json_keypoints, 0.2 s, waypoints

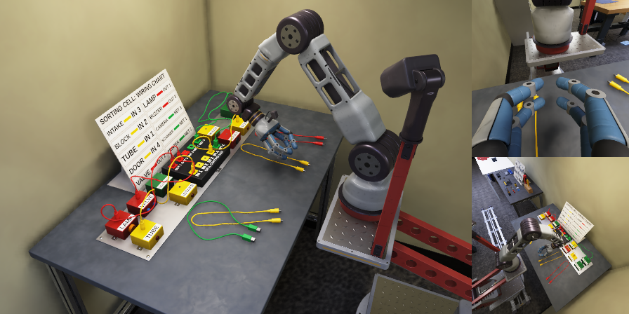R 595 -79 103, -84 19 -52, 22 97 -1, 18, tips 18 -18 147, 18 17 146, -18 17 147, -18 -17 147. Base. Camera 270 1028 930, 35 -72 -60, -91 -42 -2
{"arm": {"points": [695.5, -100.9, 165.3, 591.0, -97.5, 103.5, 599.5, -59.9, 103.1], "thumb": [18.4, -17.5, 146.6], "index": [18.4, 17.0, 146.4], "middle": [-18.4, 17.5, 147.0], "ring": [-18.4, -17.4, 146.7]}, "base": [0.0, 0.0, 0.000]}

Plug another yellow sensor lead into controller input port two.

{"arm": {"points": [676.6, -125.3, 136.2, 567.2, -123.4, 83.3, 574.8, -85.3, 83.1], "thumb": [18.3, -17.1, 146.7], "index": [18.4, 17.3, 146.4], "middle": [-18.4, 17.4, 147.0], "ring": [-18.4, -17.0, 146.8]}, "base": [0.0, 0.1, 0.000]}
